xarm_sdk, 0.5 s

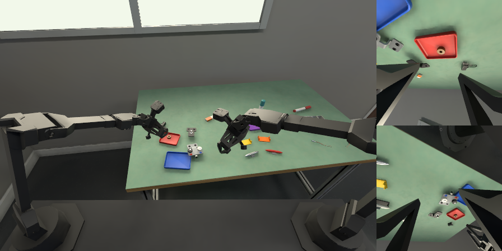R 345 -157 155, 20 23 -95, -73 68 1, 66. L 504 128 97, 50 -40 -77, 65 76 2, 66. Camera -124 0 712, 73 0 -68, 0 -100 0
right.set_servo_cartesian([345.2, -156.9, 155.1, 179.2, 17.6, -133.4])
right.set_gripper_position(846)
left.set_servo_cartesian([503.7, 128.4, 97.2, 178.3, 39.7, 138.4])
left.set_gripper_position(845)

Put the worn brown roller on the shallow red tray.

right.set_servo_cartesian([345.4, -156.7, 155.1, 179.2, 17.7, -133.4])
left.set_servo_cartesian([490.6, 137.9, 112.8, 178.5, 39.5, 138.6])
left.set_gripper_position(837)
